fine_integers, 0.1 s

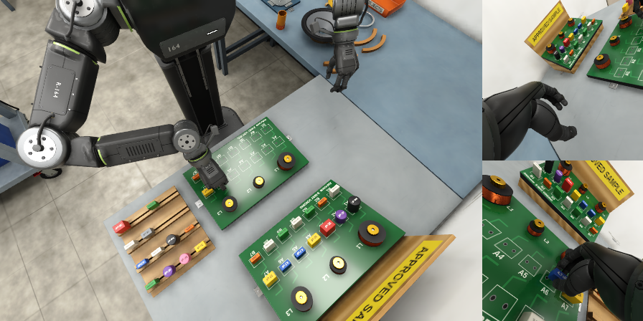R 460 -118 37, 0 0 -100, 99 15 0, 8, tips 12 28 104, 21 48 106, 5 48 105, -9 36 47, -18 35 43. L 382 327 153, 0 0 -100, -97 25 0, 39, tips 12 -14 105, 20 -65 106, 5 -65 105, -8 -33 56, -18 -32 50. Base. Camera 658 -136 702, -32 15 -94, 48 88 -2
45997,-11763,3713,-20442,-23812,30,781,1204,2758,10408,2055,4771,10559,508,4828,10546,-892,3572,4683,-1846,3542,4265,38190,32683,15258,19178,-24816,32,3860,1227,-1374,10477,2006,-6484,10563,536,-6504,10527,-810,-3344,5564,-1798,-3243,4979,0,0,0

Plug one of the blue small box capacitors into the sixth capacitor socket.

46089,-11703,3460,-20438,-23810,26,0,1436,4485,9768,1814,3921,10175,419,3950,10142,-910,3592,4657,-1813,3541,4262,38183,32675,15264,19180,-24818,29,3883,1245,-1381,10494,2015,-6530,10552,527,-6574,10488,-814,-3343,5567,-1782,-3244,4989,-7,4,2
